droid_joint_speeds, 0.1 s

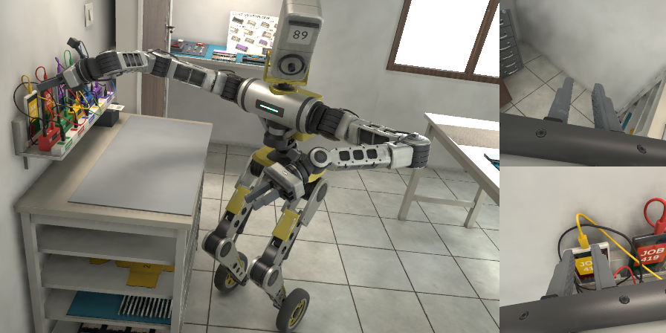R joints 109 35 -99 59 -140 81 74, 676 -429 347, 57 -71 -42, -78 -63 0, 22. L joints 121 76 -123 120 -131 28 52, 535 263 216, 85 -32 -42, -35 -94 0, 26. Torso joints 294. Base. Camera 1344 778 792, -74 -50 -45, -60 79 13

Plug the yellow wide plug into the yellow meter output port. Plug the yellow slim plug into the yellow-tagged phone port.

[0.27, 0.32, -0.13, 1.08, 0.15, 0.32, 0.28, 0.80, 0.00, 0.00, 0.00, 0.00, 0.00, -0.01, 0.00, 0.77, 0.000, 0.000, 0.000, 0.00]
